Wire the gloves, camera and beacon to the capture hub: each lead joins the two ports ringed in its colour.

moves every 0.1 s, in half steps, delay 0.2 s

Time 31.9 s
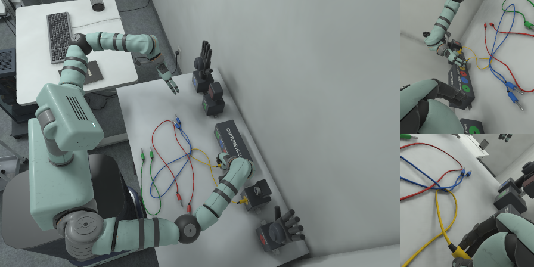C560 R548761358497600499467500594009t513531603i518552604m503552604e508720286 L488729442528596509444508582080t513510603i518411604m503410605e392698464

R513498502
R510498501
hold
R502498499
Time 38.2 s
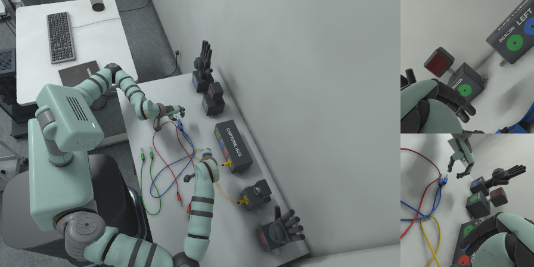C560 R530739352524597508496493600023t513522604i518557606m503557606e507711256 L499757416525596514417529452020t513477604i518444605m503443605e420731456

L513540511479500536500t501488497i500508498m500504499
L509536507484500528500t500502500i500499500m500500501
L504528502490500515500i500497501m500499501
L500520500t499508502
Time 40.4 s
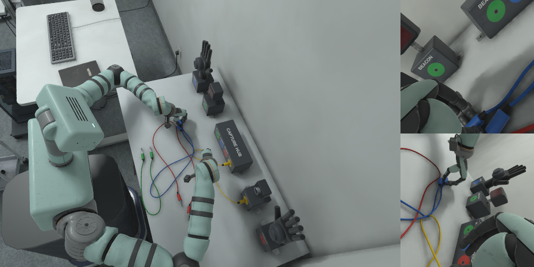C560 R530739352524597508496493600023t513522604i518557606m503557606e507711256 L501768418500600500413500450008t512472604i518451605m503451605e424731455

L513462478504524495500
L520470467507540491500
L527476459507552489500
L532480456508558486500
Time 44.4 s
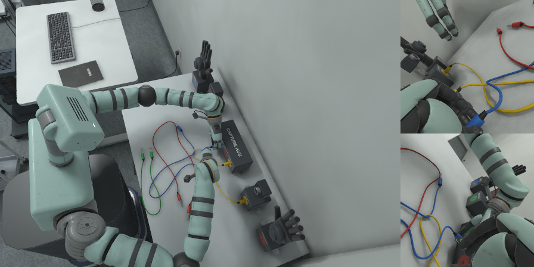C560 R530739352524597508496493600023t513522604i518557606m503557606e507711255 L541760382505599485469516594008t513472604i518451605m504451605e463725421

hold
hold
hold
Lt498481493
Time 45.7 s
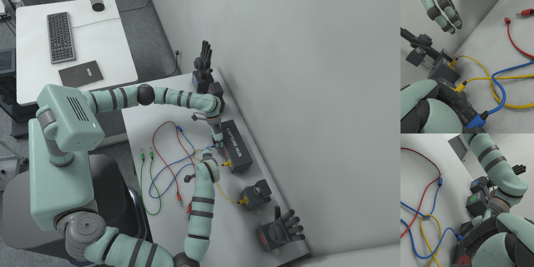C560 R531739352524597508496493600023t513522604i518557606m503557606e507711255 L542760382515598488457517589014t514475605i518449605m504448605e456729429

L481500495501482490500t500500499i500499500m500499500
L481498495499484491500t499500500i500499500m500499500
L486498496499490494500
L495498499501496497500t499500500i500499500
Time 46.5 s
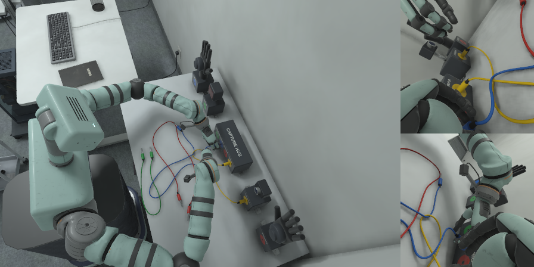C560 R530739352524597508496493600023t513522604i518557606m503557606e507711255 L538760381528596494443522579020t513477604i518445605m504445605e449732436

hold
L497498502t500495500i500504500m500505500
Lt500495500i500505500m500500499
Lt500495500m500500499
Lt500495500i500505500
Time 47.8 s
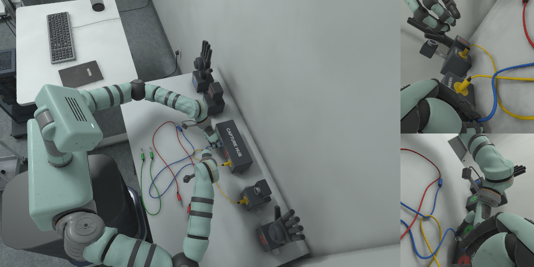C560 R530739351524597508496493600023t513522604i518557606m503557606e507711256 L540760382528596493443522580003t517469605i519457605m503448605e451732434

hold
hold
L503494505t504462476
L499494503t503468481i498518490m501511495
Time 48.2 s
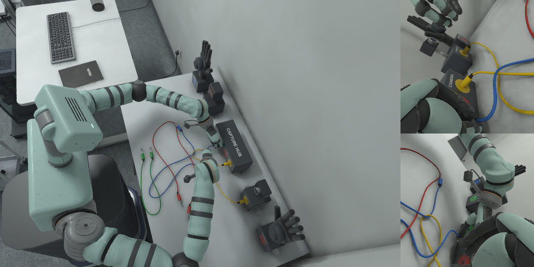C560 R530739352524597508496493600023t513522604i518557606m503557606e507711256 L542761383528596493444522580003t515468605i518457605m503448605e452732433

L495494503t500486493i499504497m501504498
L491492501t499506499i500490500m501497500
L490488499t498511500i500487500m500496500
L487480498t499513500i500487500m500497500
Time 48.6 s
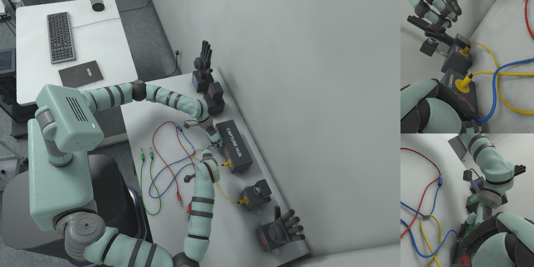C560 R531739352524597508496493600023t513522604i518557606m503557606e507711256 L542761383528596494443522579005t514467604i518455605m503446605e451732435

L482470497t499509501i500493501
L477464497t500503500i500498500
L472466500499492503500i500501500
L471470506499482505500t500499500i500501500m500501500
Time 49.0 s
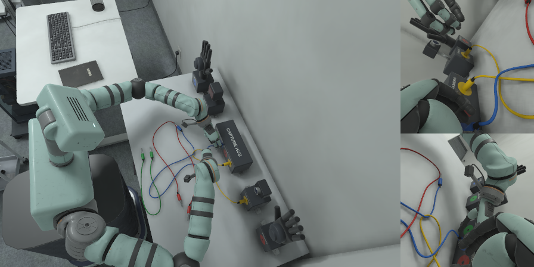C560 R530739352524597508496493600023t513522604i518557606m503557606e507711255 L539756382529596494443522579025t512480604i518442605m503442605e450730437

L466476513501470509500
L461484521503458512500
L457490525501450513500
L456492528500446516500
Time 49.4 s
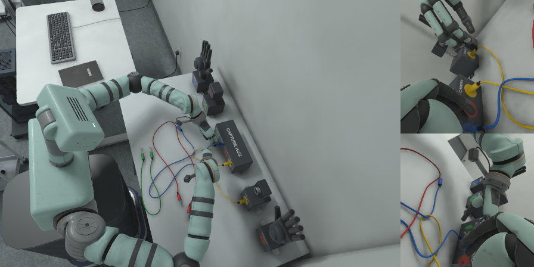C560 R530739352524597508496493600023t513522604i518557606m503557606e507711255 L532751385524597499429519567023t512479604i518443605m503443605e445724443

L459492529500444516500
L458494527500444516500
L456496528500444512500
L455500529499444505500
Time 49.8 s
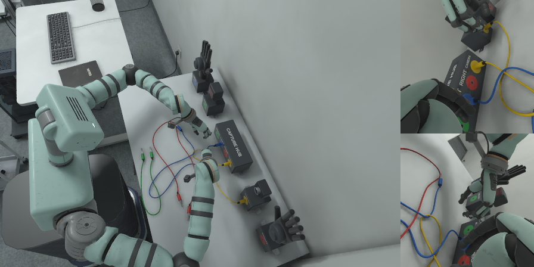C560 R530739352524597508496493600023t513522604i518557606m503557606e507711255 L522750391512599507406509532023t512479604i518443605m503443605e442719448

L455504529497444499500
L453508530496444493500
L451512531497444490500
L453512530497444490500
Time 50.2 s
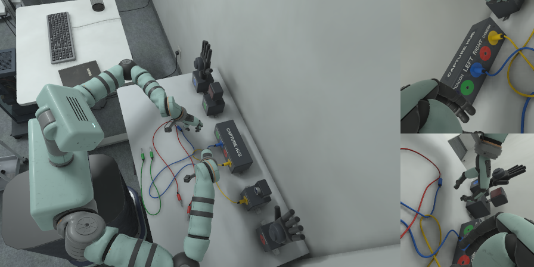C560 R530739352524597508496493600023t513522604i518557606m503557606e507711255 L513751398507599509401508490023t512479604i518443605m503443605e438716451

L455512529497444490500
L457510525498450489500
L467508519499462494500
L478506510499474498500
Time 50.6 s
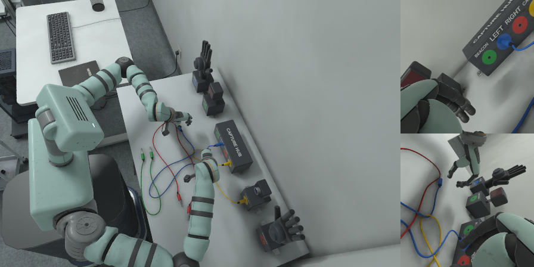C560 R530739352524597508496493600023t513522604i518557606m503557606e507711256 L503754405512599510415515450023t512479604i518443605m503443605e436716453

L489502504500488500500
L496498500500496500500
hold
hold
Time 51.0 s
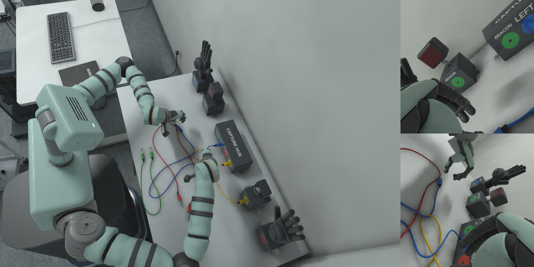C560 R530739352524597508496493600023t513522604i518557606m503557606e507711256 L499755408513599511424517437023t512479604i518443605m503443605e436715452

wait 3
L498498497
hold
hold
L497496499
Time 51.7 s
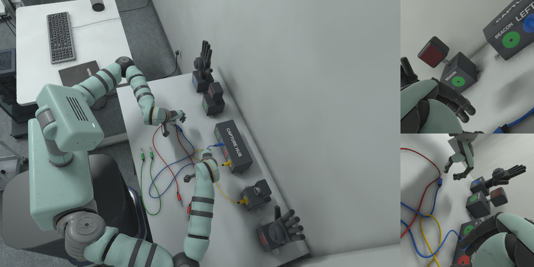C560 R530739352524597508496493600023t513522604i518557606m503557606e507711256 L499756408513599511425517437023t512479604i518443605m503443605e437715452

hold
L501504497497500502500
L505516497492500507500
L511530496491500512500
L516544491487500517500
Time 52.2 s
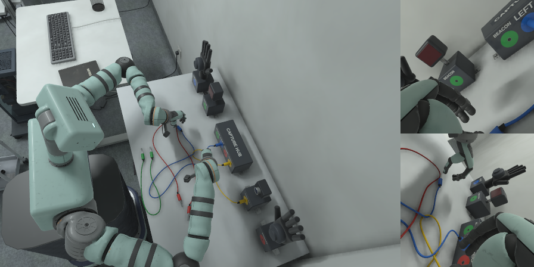C560 R530739352524597508496493600023t513522604i518557606m503557606e507711256 L500757407510599508424513436023t512479604i518443605m503443605e437716452

L512544493488500514500
L505532497492500507500
L497520502
L491510508
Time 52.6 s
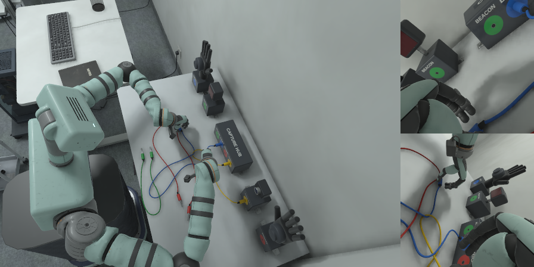C560 R530739352524597508496493600023t513522604i518557606m503557606e507711256 L502767406500600500424500436023t512479604i518443605m503443605e438721450

L487502510
L488502512
L490502511
hold
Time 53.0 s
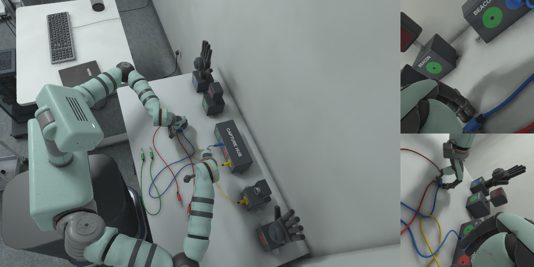C560 R530739352524597508496493600023t513522604i518557606m503557606e507711256 L501768408500600500424500436023t514478604i518443605m503443605e435722452

hold
Lt497500500
hold
L496500500502500496500t498496500i500504500m500505500
L496500500508500490500
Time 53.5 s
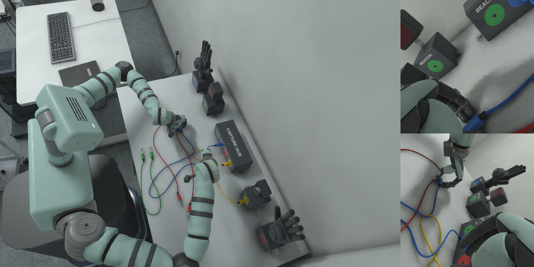C560 R530739352524597508496493600023t513522604i518557606m503557606e507711256 L500768408500600500424500436023t514478604i518443605m503443605e435722452

L496500500508500490500i500504500m500505500
L496500500504500495500t499495500i500504500m500505500
Li500504500m500505500
L499502503502500499500t499495500i500504500m500505500
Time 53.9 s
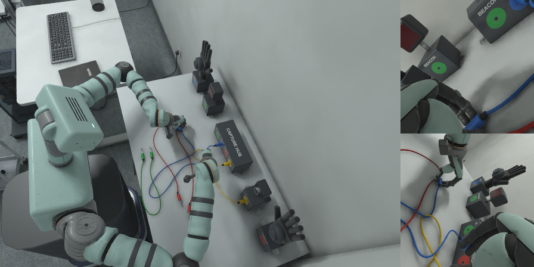C560 R530739352524597508496493600023t513522604i518557606m503557606e507711256 L500768408505600504424506436015t514476605i518447605m503449605e435723452

Lt499494500i500505500m500505500
Lt499498499i500505500m500499500
L498500501500500500500
L498494501498500504500t500488497i500505498m500504498
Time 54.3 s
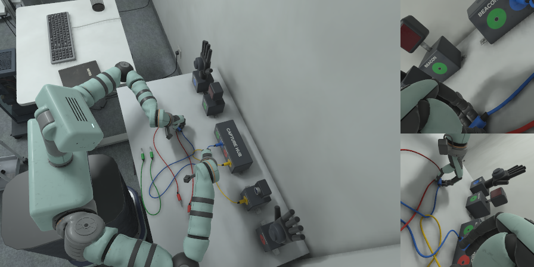C560 R530739352524597508496493600023t513522604i518557606m503557606e507711256 L500768408505600504424507436011t514476606i518452606m503453606e435722452

L498478501t500480494i499509496m501508497
L497456499502500496500t502476491i499512494m501510496
L496442498504500495500
L496436498t502478492
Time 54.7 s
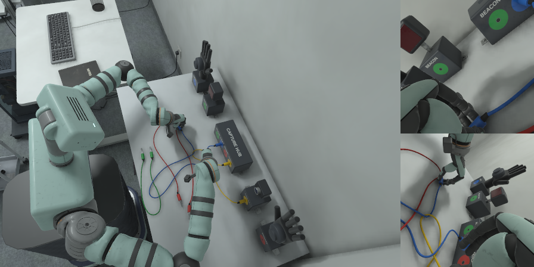C560 R531739352524597508496493600023t513522604i518557606m503557606e507711256 L500763409505600503424506436008t513473605i518453605m504453606e435719453

L497442499502500499500
L499458498
L499474498
hold
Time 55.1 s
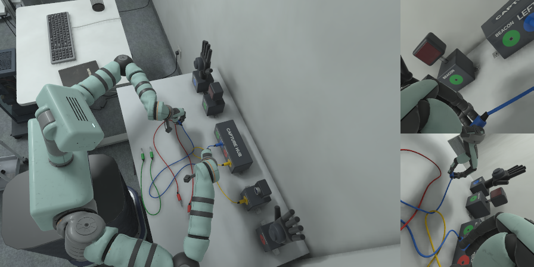C560 R530739352524597508496493600023t513522604i518557606m503557606e507711256 L500752409506600505424508436007t514473605i518452605m504453606e436712453

hold
hold
B500504498
B500514491
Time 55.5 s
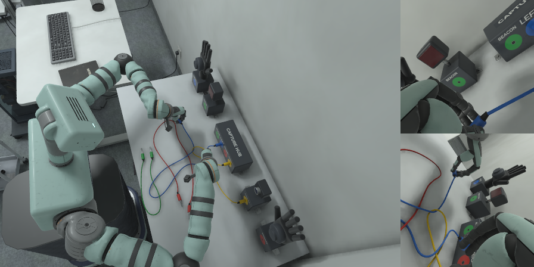C560 R530739352524597508496493600023t513522604i518557606m503557606e507711256 L500751409506600505424508436007t514473605i518452605m504453606e436711453

B501528482
B502542475
B503551470
B503556466
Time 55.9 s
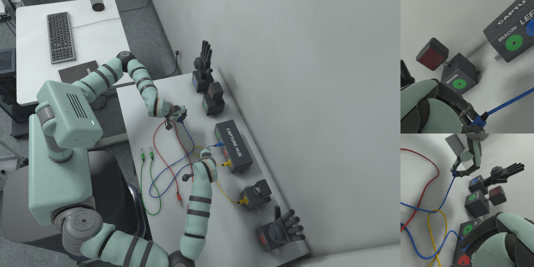C560 R529739355524597507501493600023t513522604i518557606m503557606e500711261 L501751413506600505421508440007t514473605i518452605m504453606e439711462

B503557465
L500496496 B502552468
B502544473
B501532480
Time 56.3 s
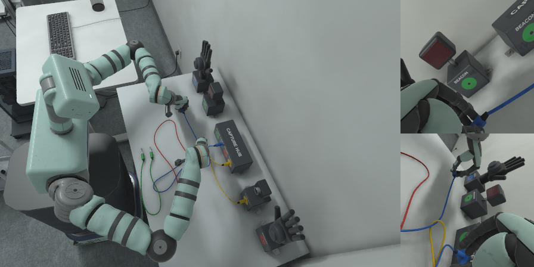C560 R525739366525597504511493599023t513522604i518557606m503557606e487711274 L503751427507600504415508448007t514473605i518452605m504453606e447711480

B501518489
hold
hold
hold
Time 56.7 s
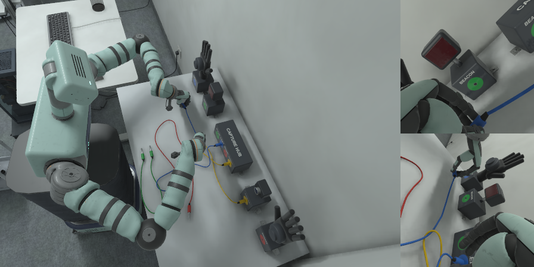C560 R523739368525597503515493599023t513522604i518557606m503557606e482711278 L504750429507600504413508452007t514473605i518452605m504453606e451712486

hold
hold
hold
hold
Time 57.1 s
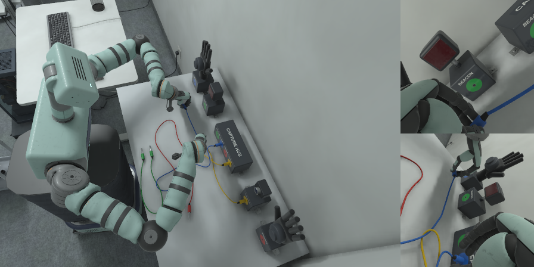C560 R524739368525597503515493599023t513522604i518557606m503557606e482711279 L505751430507600504413508452007t514473605i518452605m504453606e451712486

hold
L499498510501510502500
L495498519502520503500
L493500532503534505500
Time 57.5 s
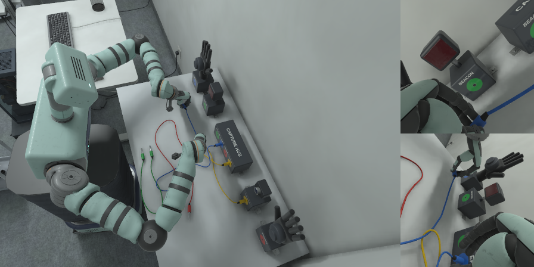C560 R524739368525597503515493599023t513522604i518557606m503557606e483711279 L505751431506600504411507454007t514473605i518452605m504453606e449712487

L492500542506548506500
L492502546507556508500
L493502548508560509500t500478491
L493502551508560509500
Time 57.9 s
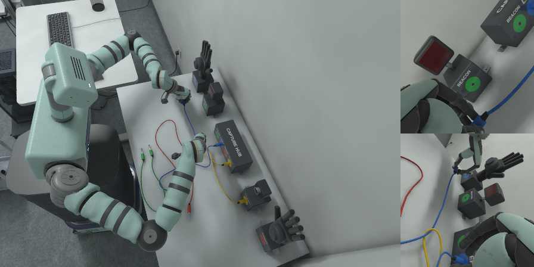C560 R524739368525597503515493599023t513522604i518557606m503557606e483711279 L504752439503600507401504487007t514473605i518452605m504453606e437713496

L493502551505560509500
L492504549499560503500
L491506547494560497500
L489508548489560493500
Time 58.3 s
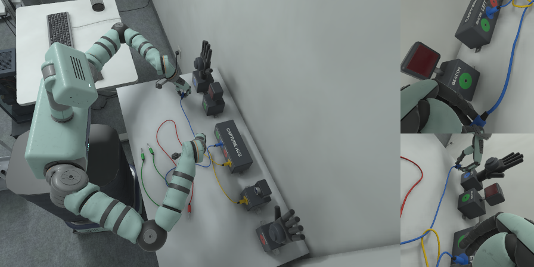C560 R524739368525597503515493599023t513522604i518557606m503557606e483711279 L502753450502600509405498532007t514472605i518452605m504453606e424709502

L492510549484558489500
L493510551480556486500
L493510551480556486500
L493510548482556485500
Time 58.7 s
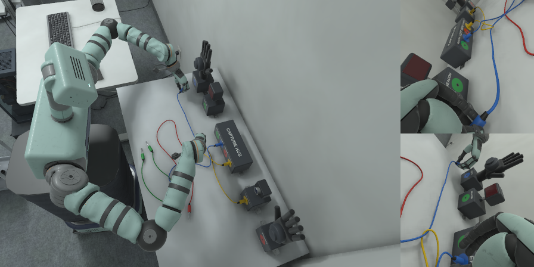C560 R524739368525597503515493599023t513522604i518557606m503557606e483711279 L501755460510599495428511569007t514472605i518452605m504453606e413709505

L496512544483554487500
L503514537485544490500
L510516529489532493500
L513514518495518496500
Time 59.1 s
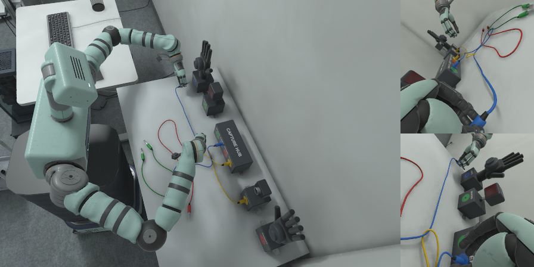C560 R524739368525597503515493599023t513522604i518557606m503557606e483711279 L501758469514596477461527588007t514472605i518452605m504453606e416721503

L511510510
L505506504
hold
hold
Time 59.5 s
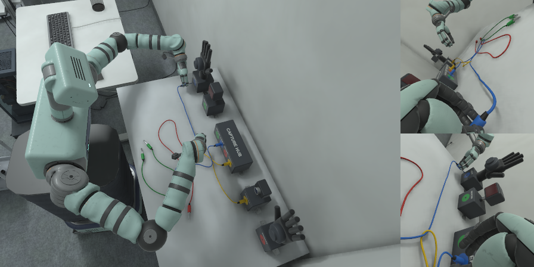C560 R524739368525597503515493599023t513522604i518557606m503557606e483711279 L504761471514595474469530590007t514472605i518452605m504453606e421725501

hold
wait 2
L499498505
hold
hold
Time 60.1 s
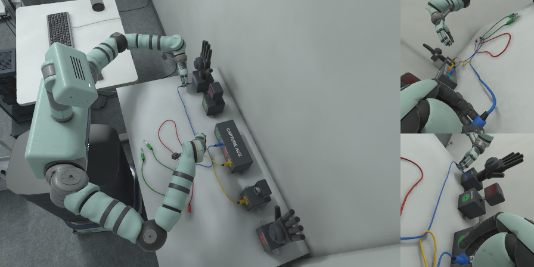C560 R524739368525597503515493599023t513522604i518557606m503557606e483711279 L504761472514596474469529590007t514472605i518452605m504453606e421725501

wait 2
L503494501500506500500
L508492502498510501500e522510490
L512492505498508501500e527514486
L516494507500506500500e529510485
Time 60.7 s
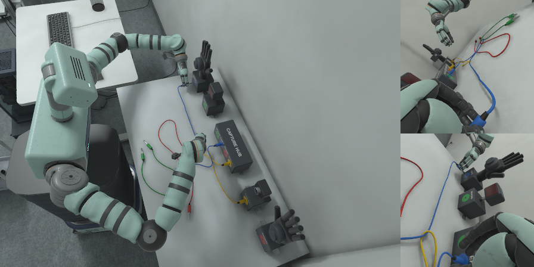C560 R524739368525597503515493599023t513522604i518557606m503557606e483711279 L505760472513596473471529591007t514472605i518452605m504453606e424725500

L516496507500504500500e527508486
L514498508e522508487
L516498507e522508487
L514498508e521506488
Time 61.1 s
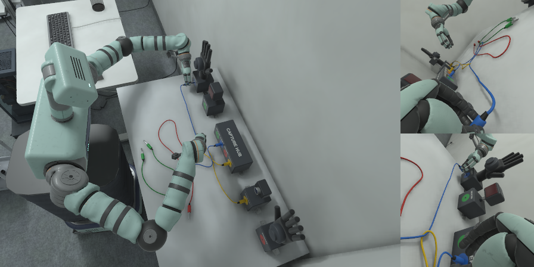C560 R524739368525597503515493599023t513522604i518557606m503557606e482711279 L508760473511595472475530592007t514472605i518452605m504453606e429728497

L511498507
L510498506
hold
hold
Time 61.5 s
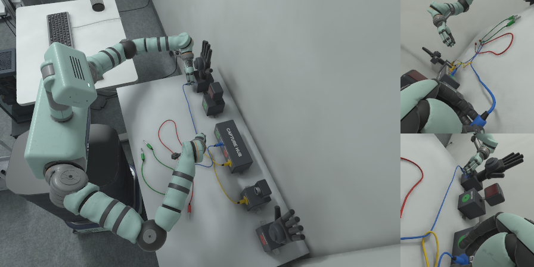C560 R524739368525597503515493599023t513522604i518557606m503557606e482711279 L511759474511595472475530592007t514472605i518452605m504453606e433728495

L501498502499498498500t499482494i499511496m500508497
L499498503499494498500t499492498i499505499m500503499
L498498501500488496500t500501500i500499500m500499500
L497500499500480493500
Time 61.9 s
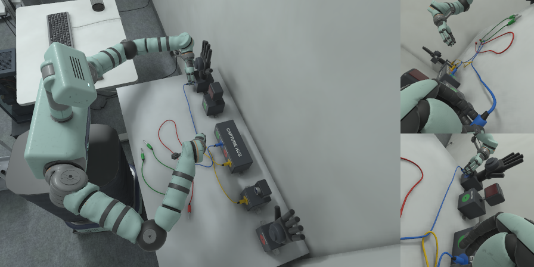C560 R524739368525597503515493599023t513522604i518557606m503557606e482711279 L511759474512595472474530592007t514473605i518452605m504453606e432729495

L492500498499472491500t500501499i500498499m500498499
L486498496498466489500t500501500i500497500m500498500
L481500495499470491500t500503499i500495500m500495499
L479502496500476493500t500503500i500495501m500494500
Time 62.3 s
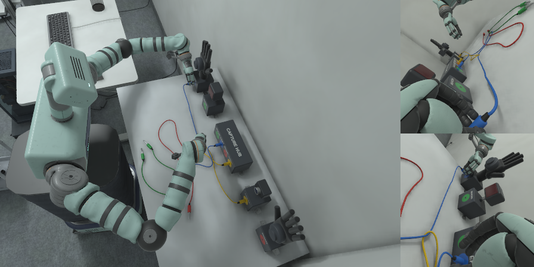C560 R524739368525597503515493599023t513522604i518557606m503557606e482711279 L511760473522594475460532586013t514476605i518451605m504450606e421731499

L480504498499480494500t499502500
L483504498499482494500t499500500i500498500
Lt499499500
L496498500499496498500
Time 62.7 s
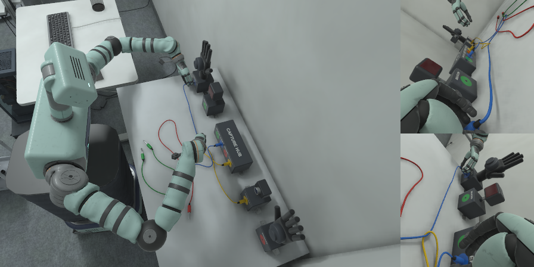C560 R524739368525597503515493599023t513522604i518557606m503557606e482711279 L507760473531593480446534577021t513479605i518445606m504445606e410731502

hold
Lt500499500
hold
hold
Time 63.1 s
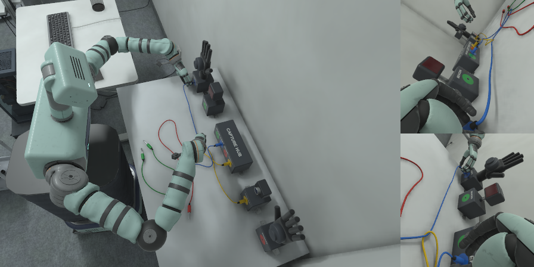C560 R524739368525597503515493599023t513522604i518557606m503557606e482711279 L507760472533592481444535575020t513477605i518445605m504444606e409731502

L497500502
L497502502
hold
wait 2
L499498503t500495500i500505500m500506500
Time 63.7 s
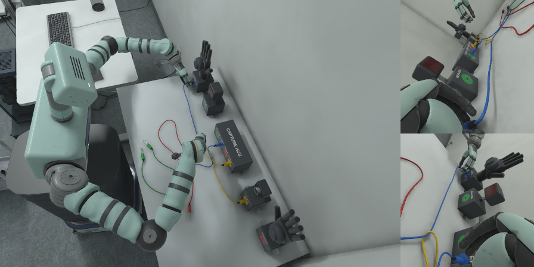C560 R524739368525597503515493599023t513522604i518557606m503557606e482711279 L506761472533592481444535575020t513477605i518445605m504444606e409731502

hold
Lt500495500i500505500m500501499
L498498504t500495500i500505500
Lt500495500i500505500
Lt500495500i500506500
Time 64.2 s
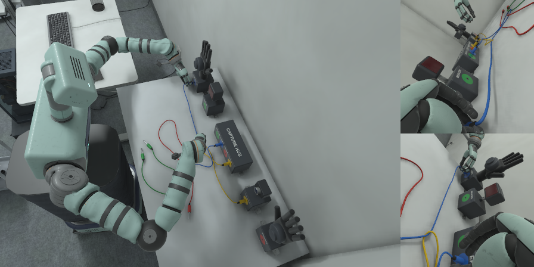C560 R524739368525597503515493599023t513522604i518557606m503557606e482711279 L507761473533593481444535575011t513471605i518451606m504446606e409731502

L502498503t499494500i500506500
L508498505t500497499i499502499
L513500506t501482493i498512495m500507498
L518498510t504468484i497522489m500513496
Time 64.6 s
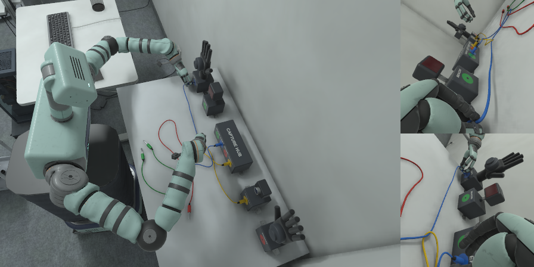C560 R524739368525597503515493599023t513522604i518557606m503557606e482711279 L507761473533593481444535575007t513469606i518454607m504445605e410731502

L520498511t505460475i498527484m500515494
L523498512t505460475
L518498510
hold
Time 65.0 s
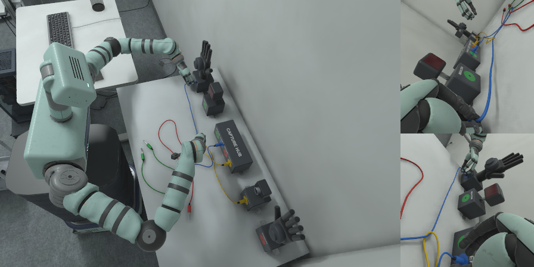C560 R523739368525597503515493599023t513522604i518557606m503557606e482711279 L511761474533593481444535575002t514467605i518457605m503447605e414732501

hold
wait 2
L504496507t504464478i497522487m501512495
R501500502500502500500 L499496505t501479489i499509494m500506497
R498502492501508502500 L496496505t499501498i500493499m500499500
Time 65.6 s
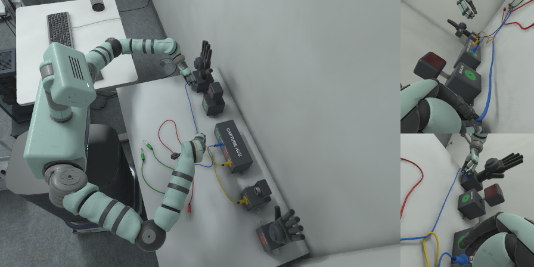C560 R523739368525597503515493599023t513522604i518557606m503557606e482711279 L511761474533593481445535575002t514467605i518457605m503448605e414732501

R494504478502518503500 L492496502t498511500i500486501m499496501
R489506458505532504500 L491492501t498513500i500486500
R484510442506544503500 L489488502t499512500i499490500m500497500
R483512431508550505500 L488482503t500504500i499497500m500499500
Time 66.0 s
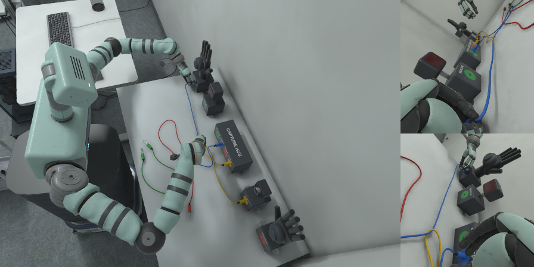C560 R523740364523597502526492596023t513522604i518557606m503557606e479710274 L510761474533592481444535575014t513472604i518448605m503444606e412732501

R485514428509554507500 L485478502
R485516428509556507500 L482474501i500501500
R483516429509556507500 L482472501
R482518427508554505500 L479468501
